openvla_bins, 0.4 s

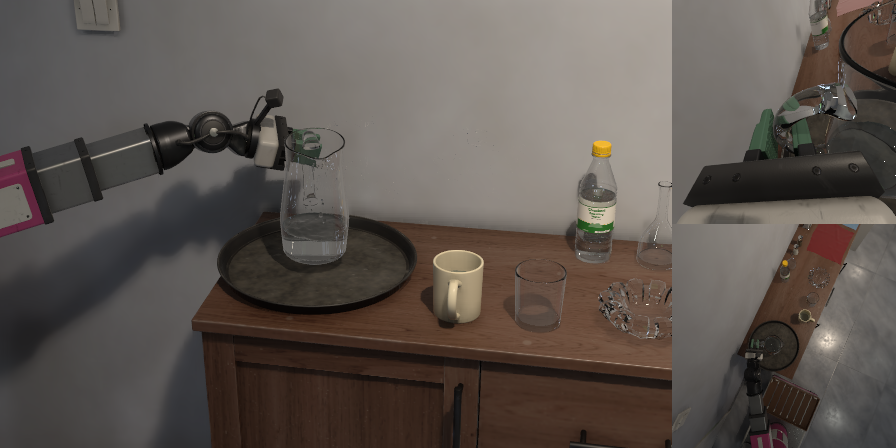R -42 -134 1977, 96 13 26, 12 61 -78, 19. Camera 1734, -2 -90 -44

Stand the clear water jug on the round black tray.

126 149 140 122 130 128 0
